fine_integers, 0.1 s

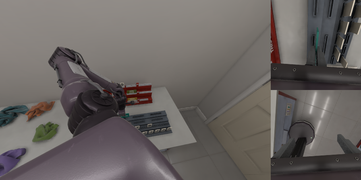R 394 -318 446, 0 0 -100, 0 -100 0, 110. L 207 438 146, 0 0 -100, -41 -91 0, 3. Base. Head 57 46. Camera 89 72 839, 38 58 -73, 84 -55 0
39357,-31820,44588,31408,5,43,11000,20674,43832,14618,30707,-6606,82,293,0,0,0,9942,8106

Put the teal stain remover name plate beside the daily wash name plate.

39962,-32033,44339,31429,4,-48,11000,21158,43668,14603,30717,-6607,17,0,4080,-1696,-53,9923,8107
